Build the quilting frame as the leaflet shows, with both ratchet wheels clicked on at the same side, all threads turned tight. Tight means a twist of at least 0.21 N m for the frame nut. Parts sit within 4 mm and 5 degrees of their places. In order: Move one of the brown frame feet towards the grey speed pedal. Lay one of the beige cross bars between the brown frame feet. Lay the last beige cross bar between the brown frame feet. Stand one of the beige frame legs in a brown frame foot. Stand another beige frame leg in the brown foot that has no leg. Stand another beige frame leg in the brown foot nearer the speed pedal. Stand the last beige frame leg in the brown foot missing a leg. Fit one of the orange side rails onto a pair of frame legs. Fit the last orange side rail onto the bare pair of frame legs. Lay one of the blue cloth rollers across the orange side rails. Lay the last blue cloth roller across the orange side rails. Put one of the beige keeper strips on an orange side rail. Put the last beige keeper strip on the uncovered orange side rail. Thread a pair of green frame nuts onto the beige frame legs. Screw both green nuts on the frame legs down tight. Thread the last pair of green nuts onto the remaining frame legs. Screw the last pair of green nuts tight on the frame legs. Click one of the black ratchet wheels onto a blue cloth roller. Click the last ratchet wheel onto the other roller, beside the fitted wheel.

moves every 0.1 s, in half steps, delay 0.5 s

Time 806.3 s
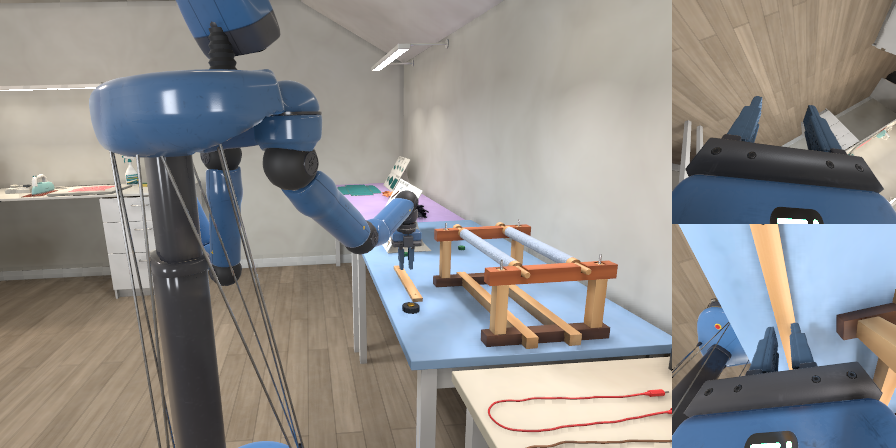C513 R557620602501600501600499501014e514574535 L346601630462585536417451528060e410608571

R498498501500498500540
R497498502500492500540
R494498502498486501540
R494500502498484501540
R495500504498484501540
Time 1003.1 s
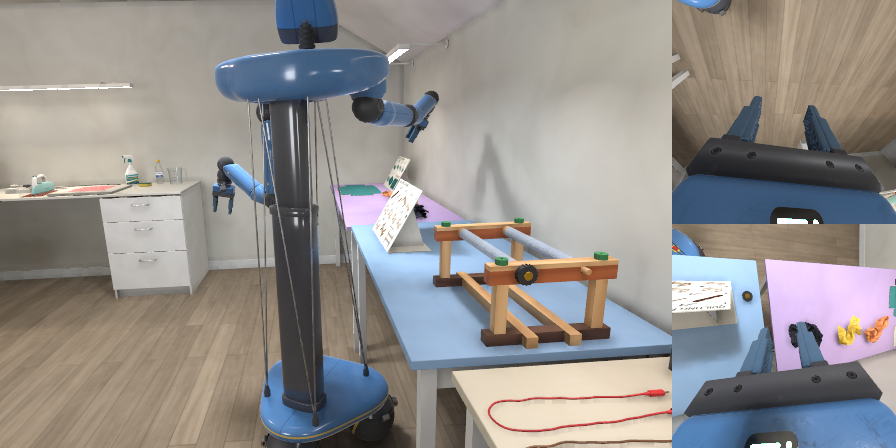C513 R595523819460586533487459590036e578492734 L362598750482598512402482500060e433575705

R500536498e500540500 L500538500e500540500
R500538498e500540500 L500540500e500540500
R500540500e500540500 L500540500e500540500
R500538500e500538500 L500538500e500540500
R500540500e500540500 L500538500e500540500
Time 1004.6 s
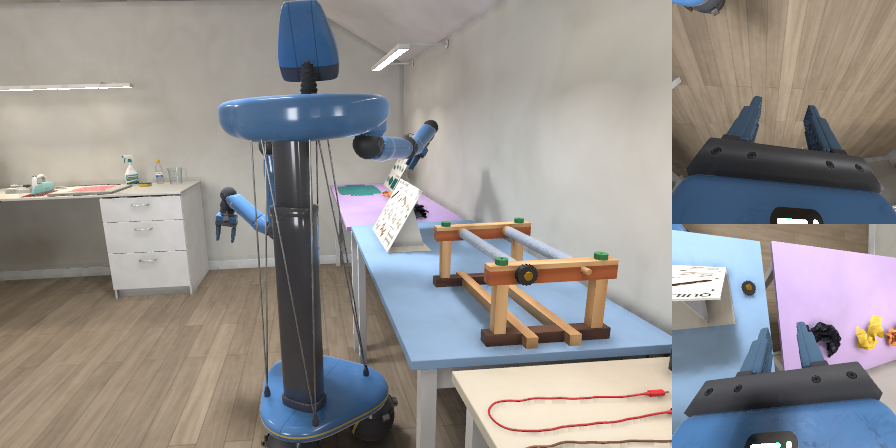C513 R595558819460586533487459590036e578527734 L362633750482598512402482500060e434609704

R500528500e500532500 L500530500e496540502
R500516500e500522500 L500518498e494530503
R500506498
R500502498
hold
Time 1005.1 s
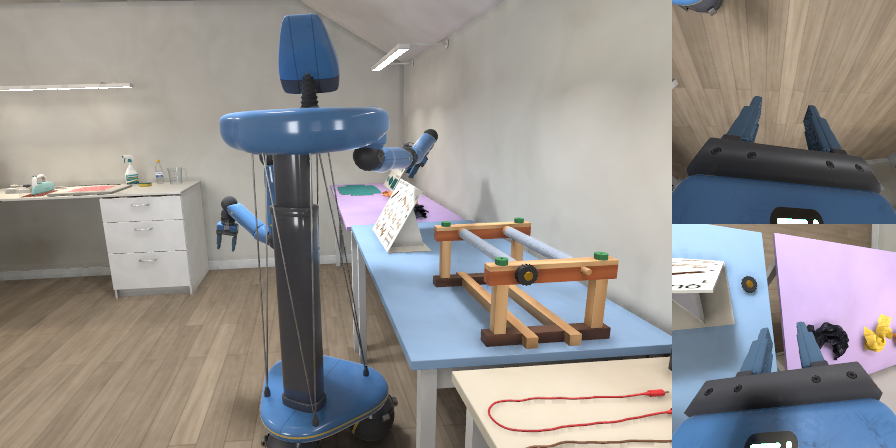C513 R595569819460586533487459590036e578538734 L362644751482598512402482500060e434620704

L500502500
hold
R498502500
R485514506497498494500
R467528514493496489500
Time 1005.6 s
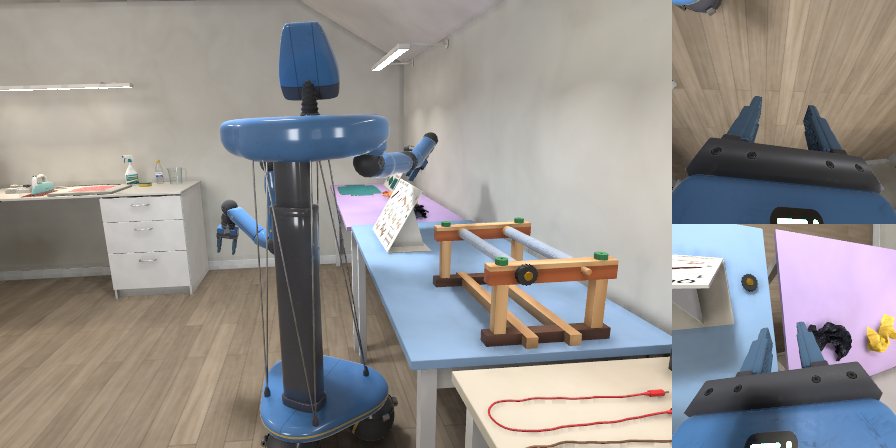C513 R595572819460586533487459590036e578542734 L362647750482598512402482500060e433626705

R448546518488496483500
R434560519483496478500
R427568516483494476500
R426570508483494476500
R429574494483494476500
R434576485483494476500
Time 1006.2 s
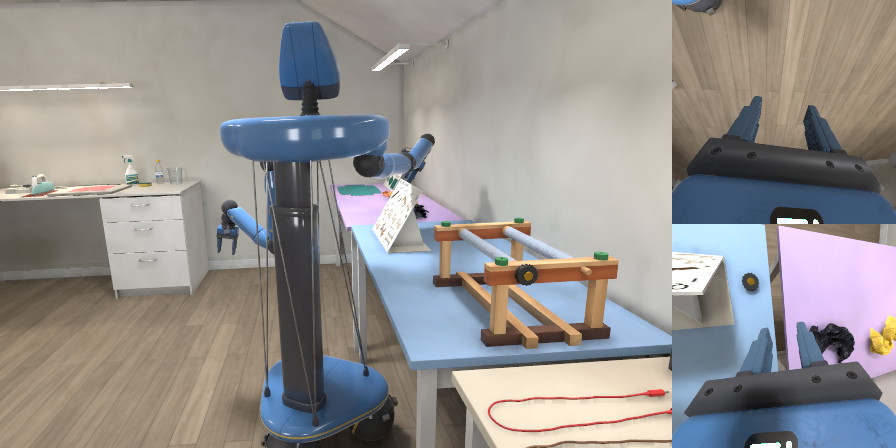C513 R592575821463588530484462591036e575544736 L362647750482598512402482500060e433626705

R441578474483494478500
R450574465484494480500
R466560464488496485500
R480542468493498491500
R492524481
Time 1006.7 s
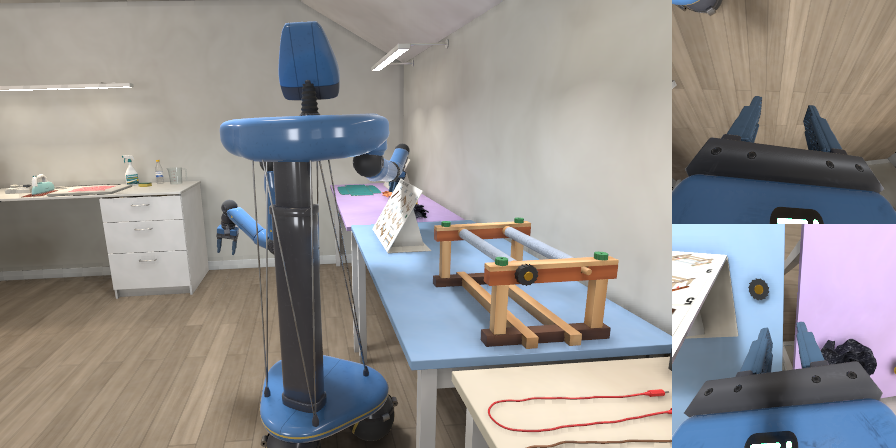C513 R572594823483598514473482594036e558555741 L362647750482598512402482500060e433626705

R499508492498500498500
R500500498
hold
hold
hold
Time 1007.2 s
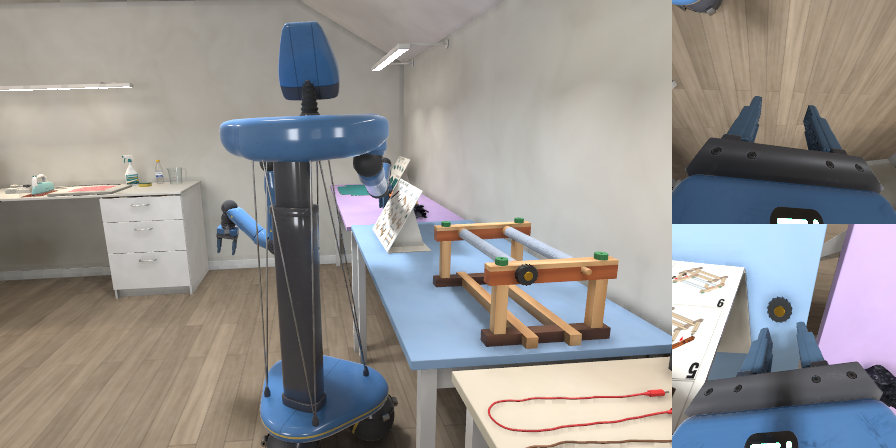C513 R561612815499600501467499594036e546573738 L362647750482598512402482500060e433626705

R500518500
R500538498
R500550498
R500552500
R500548500
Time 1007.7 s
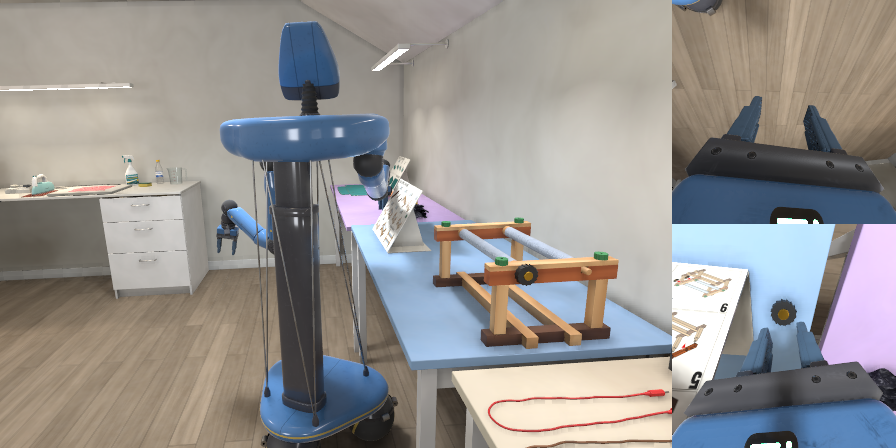C513 R560613814500600500467500594036e545574738 L362647750482598512402482500060e433626705

R500542500
R500536500
R500528498
R500514498
hold
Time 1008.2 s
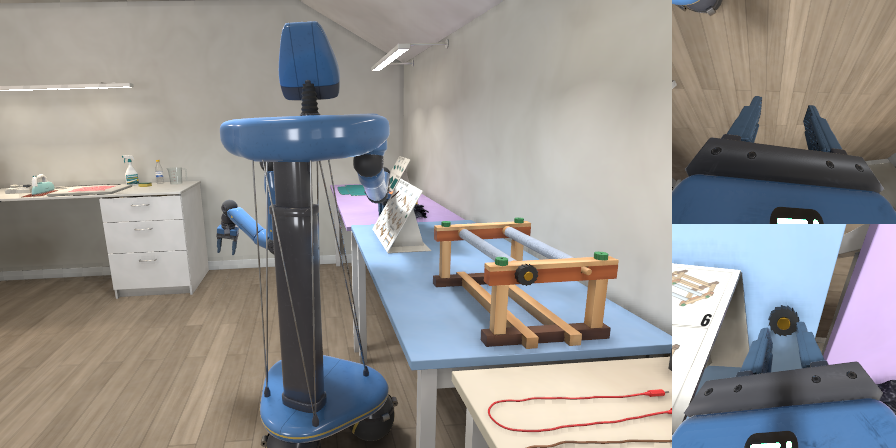C513 R560624814500600500467500594036e545577736 L362647750482598512402482500060e433626705

R500500500500500500464
hold
hold
hold
hold
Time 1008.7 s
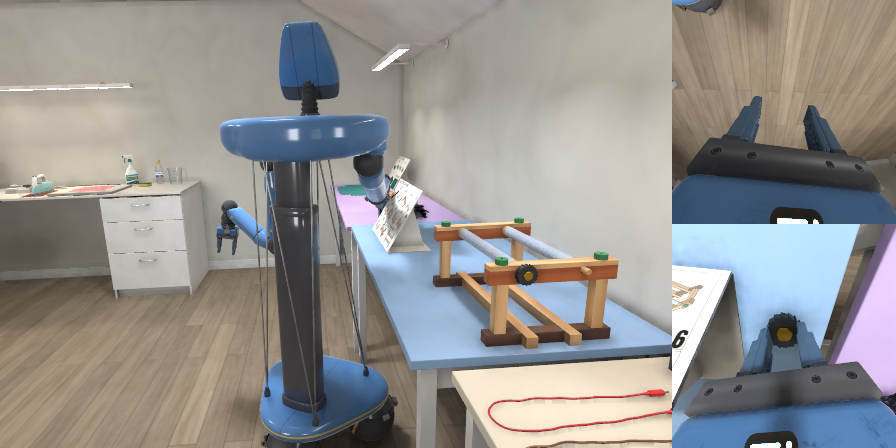C513 R560632814500600500467500594036e545579736 L362647750482598512402482500060e433626705

hold
hold
hold
R500484500
R500466500
R500444500
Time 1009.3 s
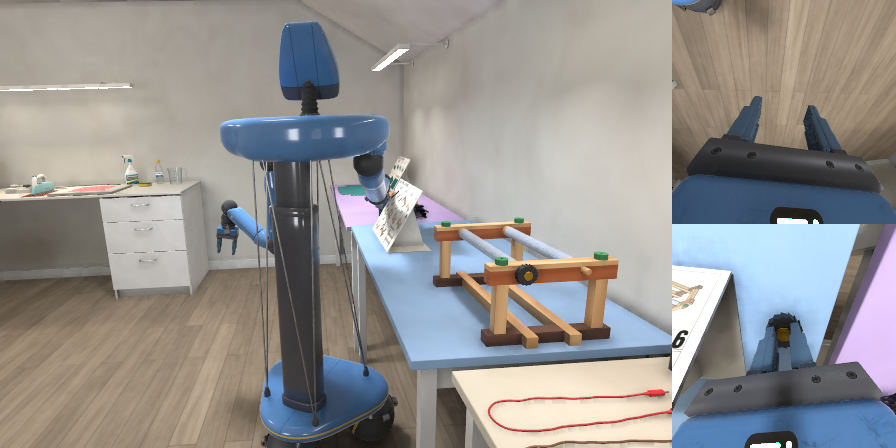C513 R560632814500600500467500594020e545579736 L362647750482598512402482500060e433626705

R498430502502500502500
R496418515505502510500
R497412527510502519500
R503406528515502525500
R509402523517502528500
R516400516517502528500
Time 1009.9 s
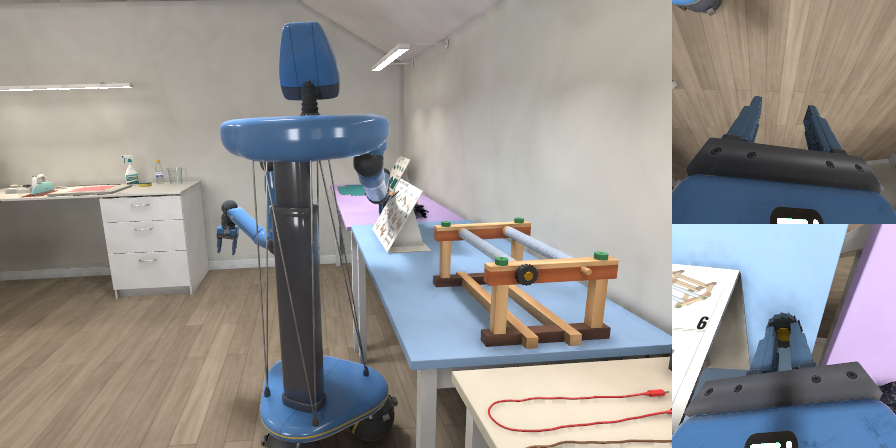C513 R560623814500600500467499594020e545578736 L362647750482598512402482500060e433626705

R519400510517504528500
R523400504517504530500
R524398501519502530500
R526400497519502528500
R526402495519502528500
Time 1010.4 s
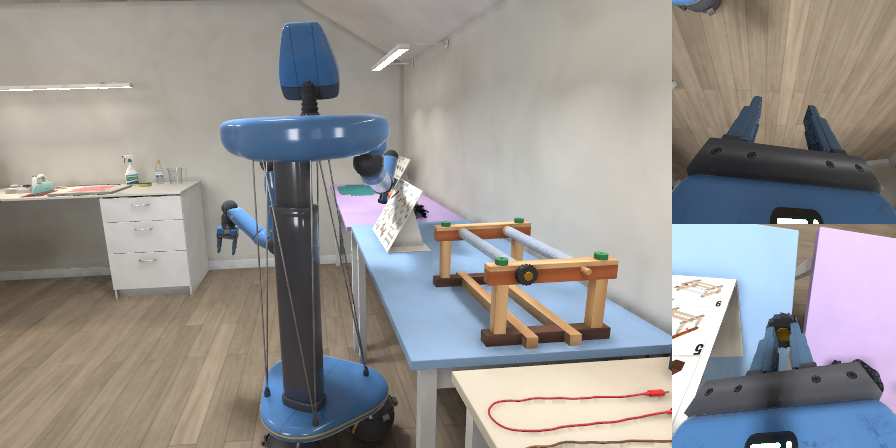C513 R561597820480597513471482594020e551567740 L362647750482598512402482500060e433626705

R526404495519504528500
R526410495517504526500
R520428496514502521500
R514448496512502515500
R506474497
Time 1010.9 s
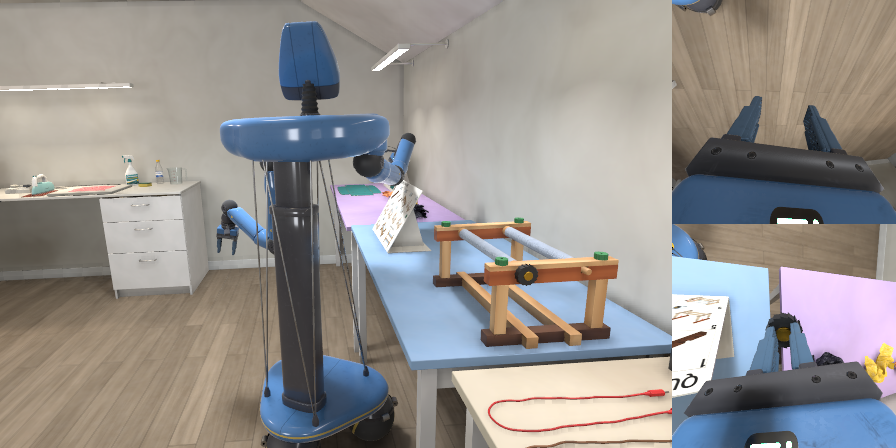C513 R567569821455584530481459589020e564558739 L362647750482598512402482500060e433626705

R502492500
hold
hold
hold
hold
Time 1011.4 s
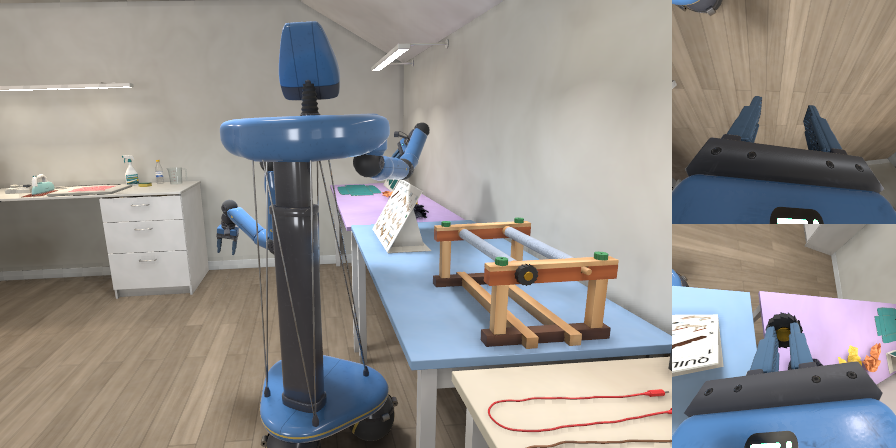C513 R573550820441569542493444583020e573551736 L362647750482598512402482500060e433626705

B497500498
B487500494
B472500488
B459501482
B449502478
R494490487502500500500 B443502475
B441502473
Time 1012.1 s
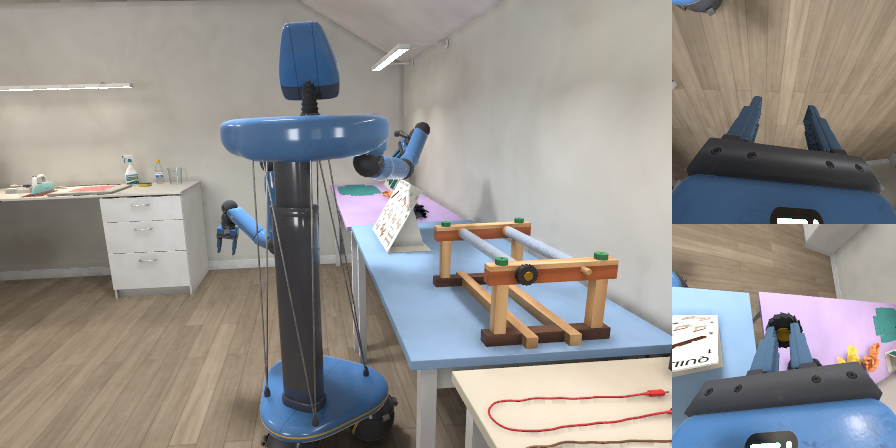C513 R573550819441569542493444583020e574550735 L362647750482598512402482500060e433626705

B443502474
R503502504 B449502477
B458501480
B469501485
B482500492
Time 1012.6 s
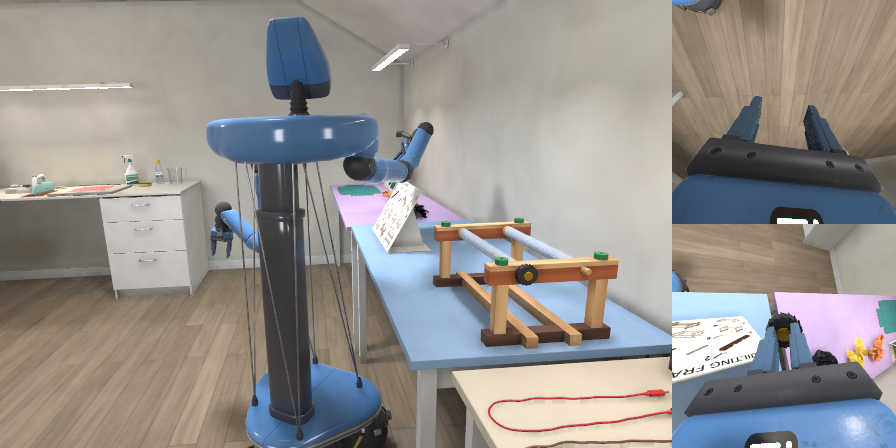C513 R573549791444569546499444583020e567550707 L358647738483598513402482507060e425626687

B494499497
B498497497
B495493495
B489487491
B483483488
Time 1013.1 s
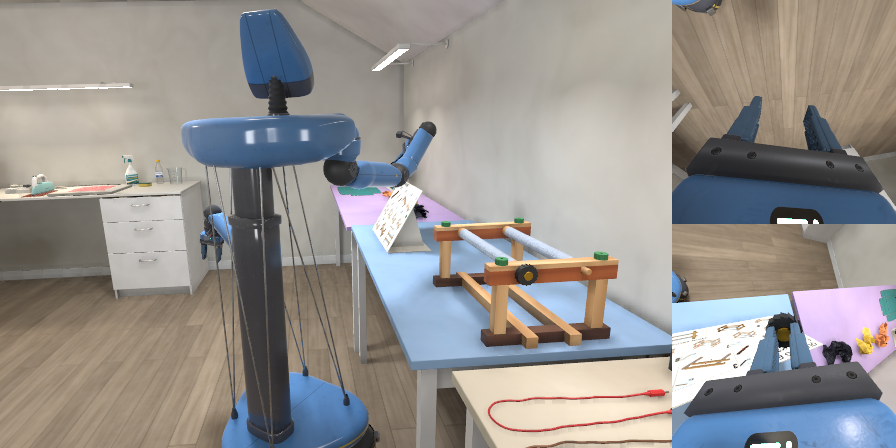C513 R570549758449569551506444582020e558550676 L351647723484598515403482515060e414626668

B478479485
B475475483
R500500500 B473472480
B471469477
B468466475
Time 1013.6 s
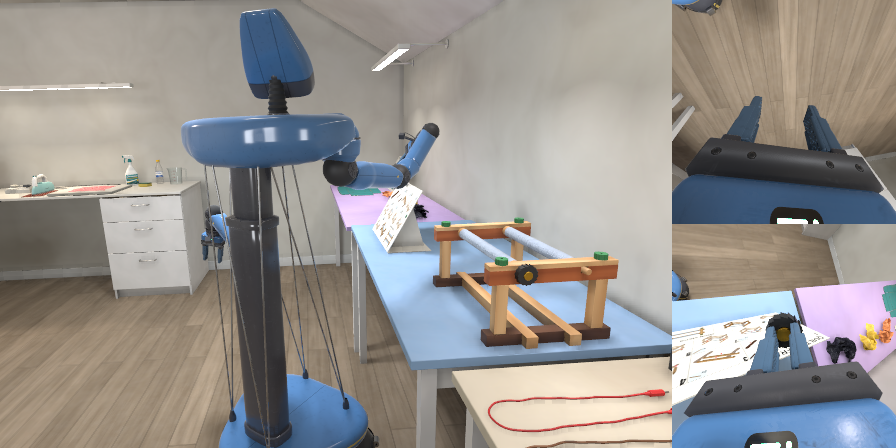C513 R573550754449570551508445583020e559550669 L354648722484598514403482517060e416626664

B465464473
B463462472
B461460471
B460459470
B459458468
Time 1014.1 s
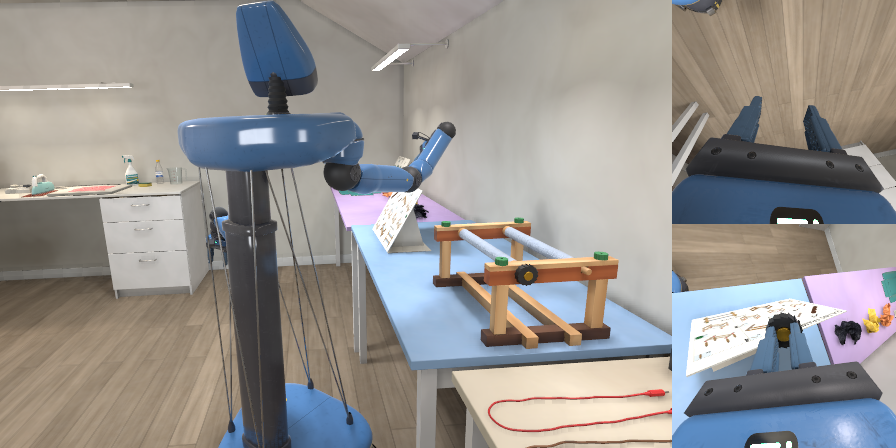C513 R586550723453569555514444582020e566550641 L365647708485598516405482524060e422626646

B459457468
B458457469
B459458469
B460460469
B462461471
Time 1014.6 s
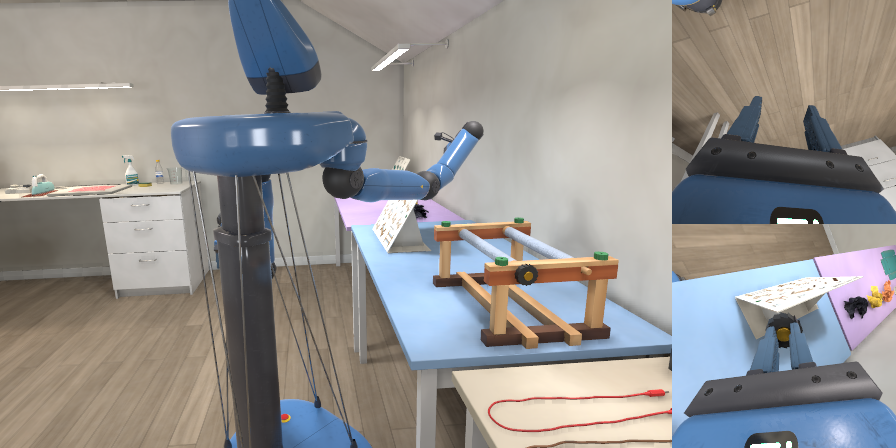C513 R601550677460569560523444580020e572550598 L379647687487598517408482534060e430626619

B463462473
B465464474
B468467475
B472470477
B475473480
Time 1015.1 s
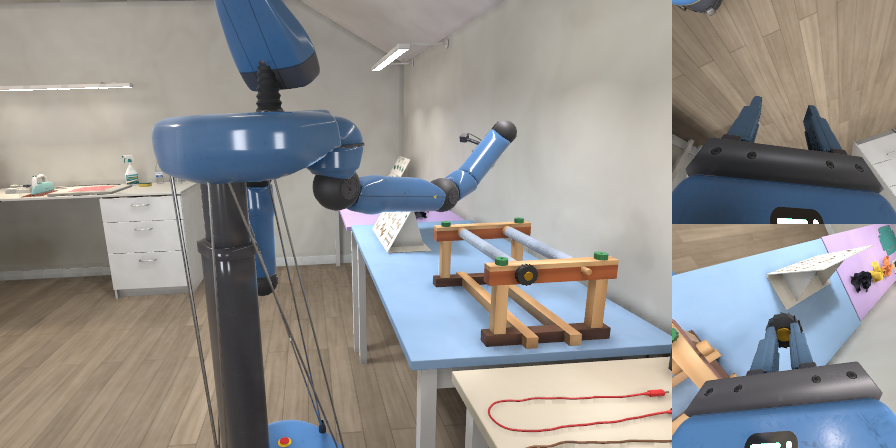C513 R612549625467569564532444576020e574550550 L393647661489598519413482545060e435626588

B478477483
B482481486
B486485489
B489489492
B494493495
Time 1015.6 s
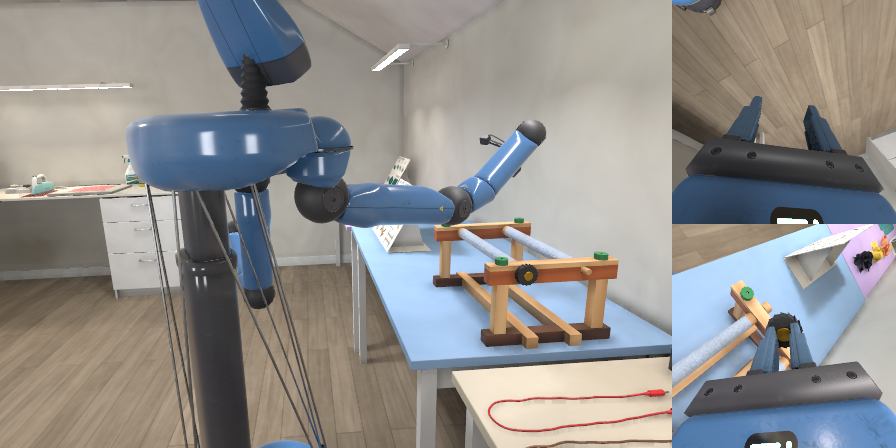C513 R616549582474569567540444573020e570550511 L402647640491598520418482554060e436626563

B498496498
B501491496
B503479490
B504464483
B505452478
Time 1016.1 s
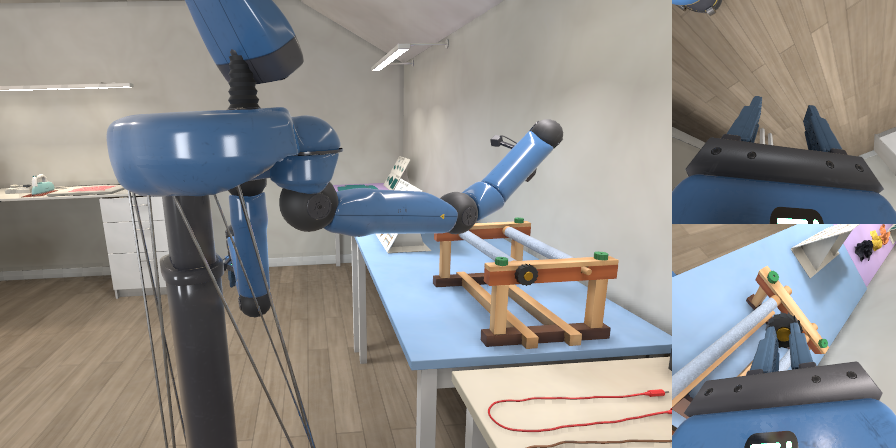C513 R616549560477569569543444571020e567550492 L405647629492598521420482558060e435626550

B506444474
B506441473
B505443474
B505450477
B504460481
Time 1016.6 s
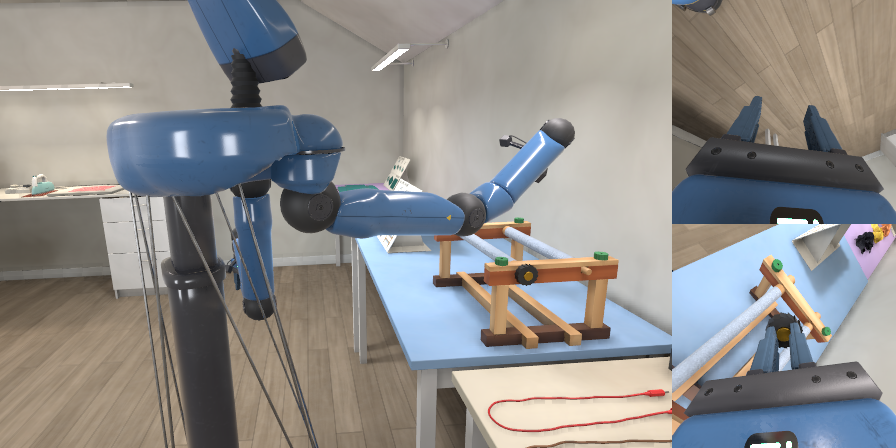C513 R622549549480570568545445570020e572550480 L414648624493598520422483560060e442626543

B503471486
B502485492
hold
hold
hold
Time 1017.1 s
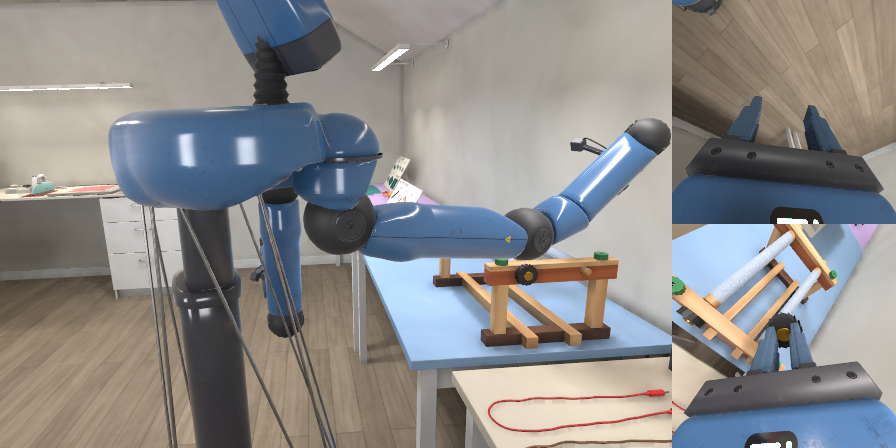C513 R644550501486569571552444564020e586550441 L444647597495598521429481568060e463626516

hold
hold
hold
hold
hold
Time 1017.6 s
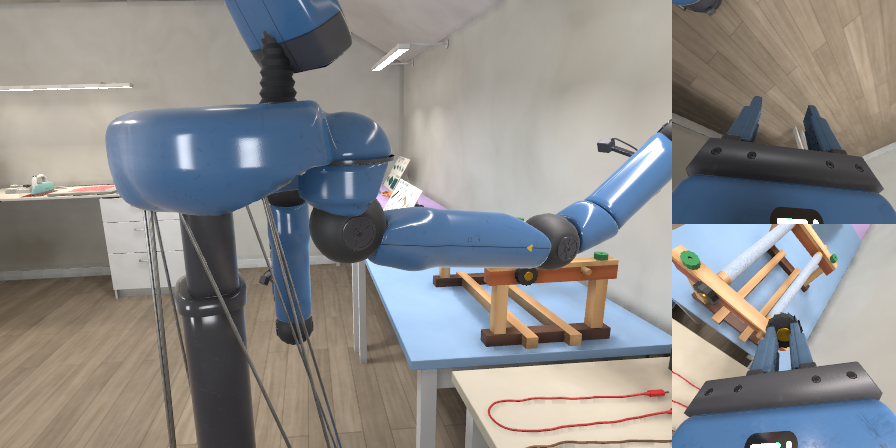C513 R649550490488569571554444563020e589550430 L451647591496598521431482570060e469626509

hold
hold
R503516492509500502500 L521492509503508500460
R506536487518502504500 L543486519506516499460
R508556481527502508500 L564480528509524502460
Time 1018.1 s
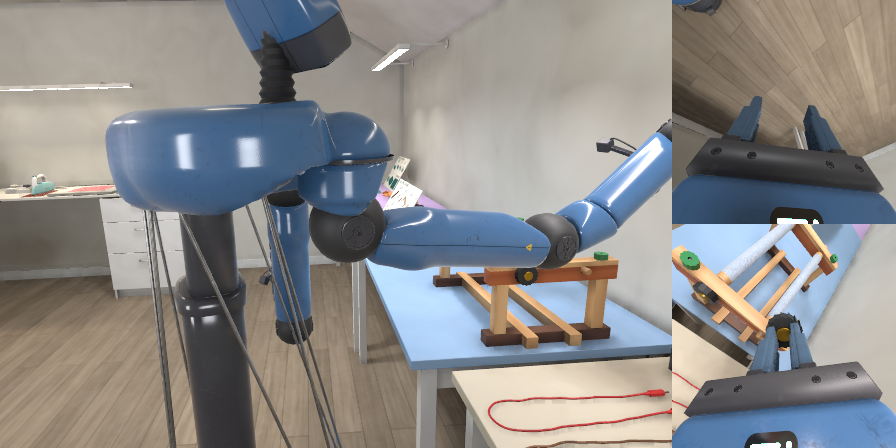C513 R649550489488569571554444563020e589550430 L451647591496598521431482570060e469626509

R507566478533502510500 L581474536510530500500
R507572475535504510500 L589470540511534499500
R503572474534504509500 L590470541513536500462
R500570472534504509500 L593470540513536500500
R498566470535506510500 L596468540511534499500
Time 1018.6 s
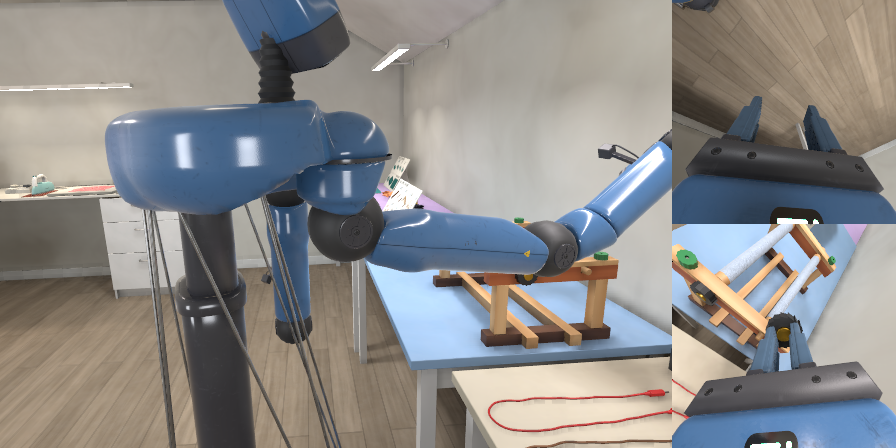C513 R649553489488564575555441559020e589555428 L456646593497597523435480573060e468626510

R496562469537506509500 L598468537511534499500
R496558469535506507500 L599468535513534500500
R495548468532508508500 L598466534513534500500
R495536471528508507500 L598466534513534500500
R496520489519504505500 L599466533513532500500
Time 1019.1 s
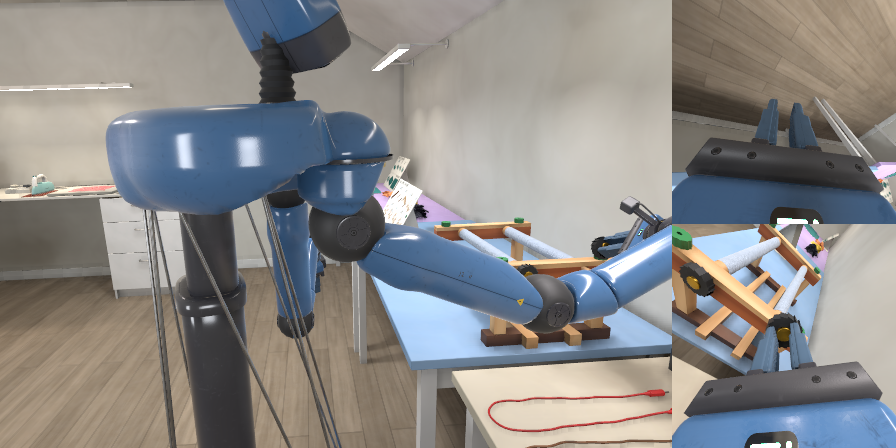C513 R650573482486536592563431537020e583576418 L480638604505594533461471587016e469625517

R497508508508502503500 L599464530513532500500
R498504512502500501500 L600462528510532500500
R499500507 L600462525510532500500
L600462525513530500500
L599460523513530500500
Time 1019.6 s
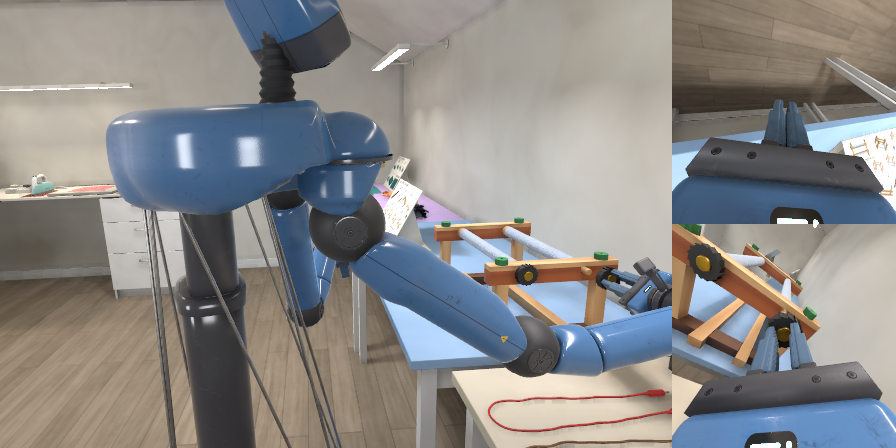C513 R649587473491504600569429509020e575590411 L508629614516590540491461591006e476623529

L599458520512530502500
L599458520512530502500
L599458520512530502500
L599458517510528503500
L598456514510528503500
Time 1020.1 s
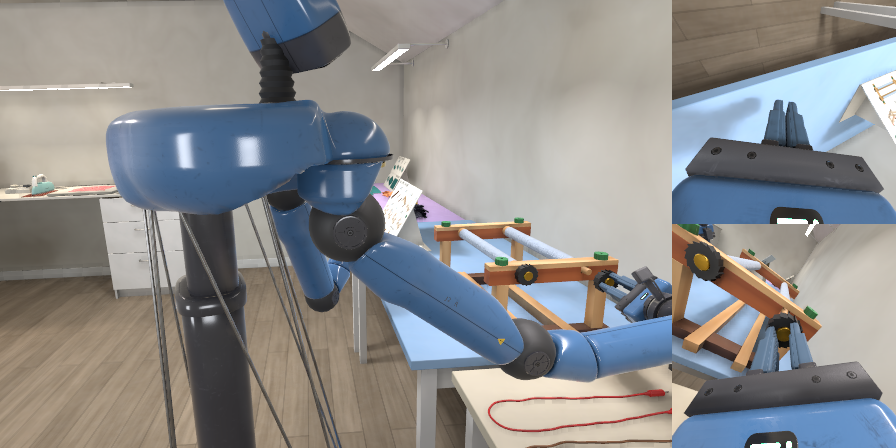C513 R649589475492500600571429506020e574591411 L536619622528586543518451585006e487618541

L598454511512528502500
L598456509512528502500
L599458507510528503500
L600460505510528503500
L601460501512528502500
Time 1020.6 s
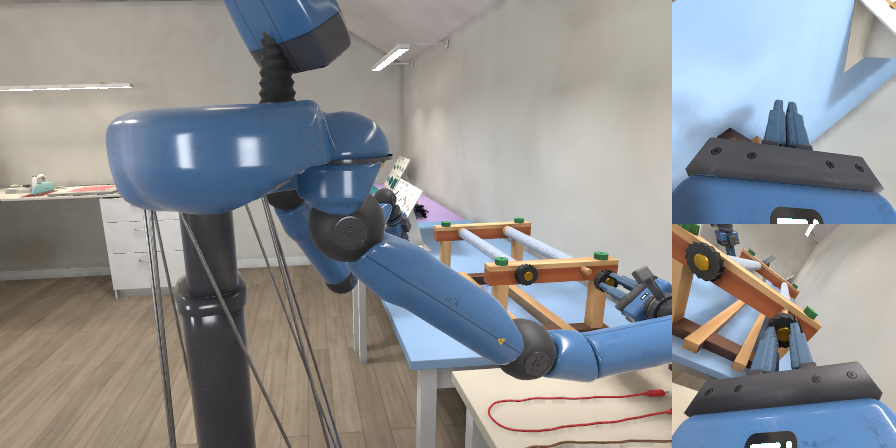C513 R649589475492500600571429506020e574591411 L564608627538582543542444571006e502608552

L600462493513528503500
L601466488513528503500
L602474484513528503500
L603480477514528501500
L600494470514526501500
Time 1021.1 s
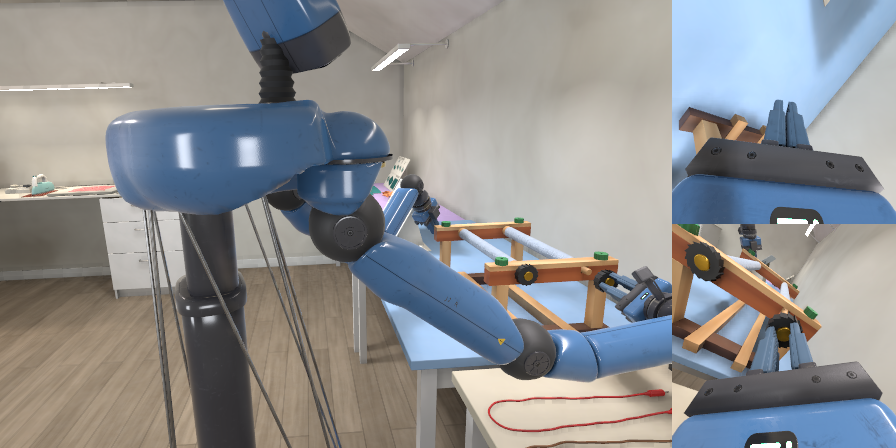C513 R649589475492500600571429506020e574591411 L592596629547579539561439551006e517593559

L592506468514524501500
L569510471512520502500
L546510478508514499500
L524506489
L508502496503502500500
